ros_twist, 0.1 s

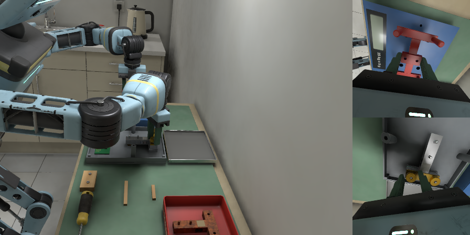R 559 -31 868, 0 1 -100, -42 91 1, 36. L 482 271 916, 1 0 -100, 100 -1 1, 50. Base. Camera 465 -927 1393, 16 89 -43, 99 -14 9

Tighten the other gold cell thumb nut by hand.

right_twist: {linear: {x: 0.000, y: 0.000, z: 0.000}, angular: {x: -0.01, y: 0.01, z: 0.19}}
right_gripper: {position: 0.000}
left_twist: {linear: {x: 0.000, y: 0.000, z: 0.000}, angular: {x: 0.00, y: 0.00, z: 0.00}}
left_gripper: {position: 0.040}
cmd_vel: {linear: {x: 0.000, y: 0.000}, angular: {z: 0.00}}
